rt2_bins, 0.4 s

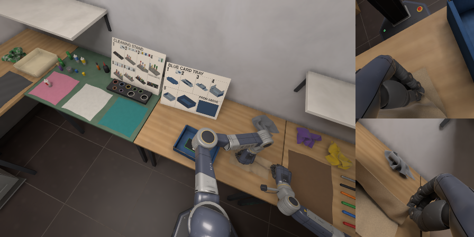R 489 -130 67, 45 -3 -89, 89 4 45, 0, tips 16 48 121, 22 56 125, 5 49 123, -12 49 122, -27 51 109. L 500 76 68, 43 15 -89, 89 10 45, 0, tips 12 -44 125, 22 -48 125, 3 -51 127, -13 -47 122, -28 -50 109. Base. Camera 61 334 1004, 48 15 -86, 37 -93 5

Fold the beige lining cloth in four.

0 107 133 103 127 123 123 255 128 128 128 128 128 128 128 128 128 128 128 128 128 128 128 112 131 103 114 140 126 254 128 128 128 128 128 128 128 128 128 128 128 128 128 128 128 128 128 128
